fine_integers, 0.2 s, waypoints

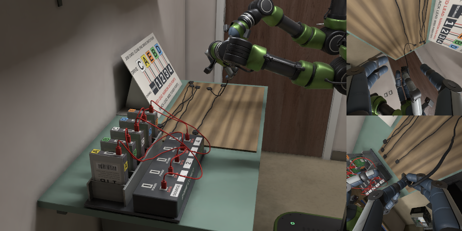R 484 40 264, 27 27 -92, -52 -77 -38, 3, tips 0 -2 142, 12 12 143, -12 24 147. L 503 98 257, 7 -75 -66, 83 -32 46, 68, tips 0 43 146, 12 -42 146, -12 -43 146. Base. Camera 316 1422 690, 24 -87 -43, -96 -26 -2
48373,3991,26411,-26536,8360,-2552,259,0,-155,14216,1152,1244,14285,-1152,2384,14687,50290,9766,25685,20333,11304,-4184,6843,0,4315,14550,1151,-4225,14642,-1152,-4252,14641,0,0,0

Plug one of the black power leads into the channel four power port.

52703,4749,25985,-27730,9027,-2003,0,0,2156,12644,1151,-1734,12577,-1152,2350,14680,49310,13444,27621,22368,10450,-2156,4461,0,3057,14552,1151,-2965,14644,-1151,-2993,14643,5,8,1
